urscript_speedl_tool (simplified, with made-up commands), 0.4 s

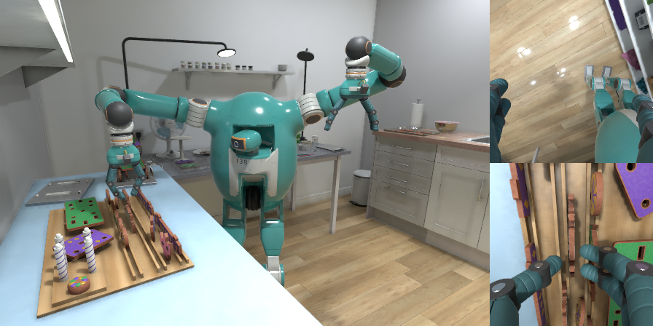R -355 301 818, 0 100 0, -84 0 -54, 18, tips 0 -18 145, 12 17 147, -12 17 147. L 341 115 923, 0 100 0, -100 0 3, 126, tips 0 75 145, 12 -74 147, -12 -74 147. Base. Camera 414, 0 25 97, 100 0 0

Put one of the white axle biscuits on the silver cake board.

right: speedl(in_tool([-0.003, 0.004, 0.072, 0.00, 0.00, 0.06]), a=5)
right: rq_move(217)
right: set_thumb([0.000, 0.000, 0.000])
right: set_index([0.000, 0.000, 0.000])
right: set_middle([0.000, 0.000, 0.000])
left: speedl(in_tool([0.000, 0.000, 0.000, 0.00, 0.00, 0.00]), a=5)
left: rq_move(0)
left: set_thumb([0.000, 0.000, 0.000])
left: set_index([0.000, 0.000, 0.000])
left: set_middle([0.000, 0.000, 0.000])
set_base([0.000, 0.000, 0.000])
